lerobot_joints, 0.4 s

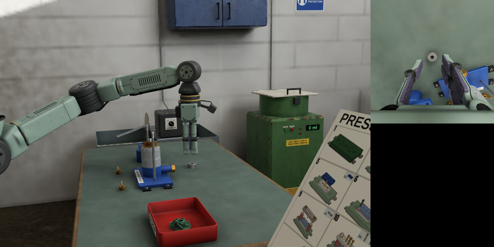R joints -39 111 88 64 72 101 -7, 836 58 72, 0 1 -100, -34 -94 -1, 44. Torso joints 550. Base. Camera 582 -1113 370, 19 96 -18, 98 -20 -3
{"j1.pos": -39.5, "j2.pos": 111.2, "j3.pos": 88.1, "j4.pos": 64.3, "j5.pos": 71.8, "j6.pos": 100.7, "j7.pos": -7.2, "grip.pos": 37, "t1.pos": 550.0, "forward.pos": 0.0, "left.pos": 0.0, "turn_left.pos": 0.0}

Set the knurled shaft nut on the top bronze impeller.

{"j1.pos": -39.8, "j2.pos": 110.4, "j3.pos": 88.7, "j4.pos": 65.2, "j5.pos": 72.0, "j6.pos": 99.8, "j7.pos": -9.6, "grip.pos": 37, "t1.pos": 550.0, "forward.pos": -0.1, "left.pos": -0.1, "turn_left.pos": 0.0}
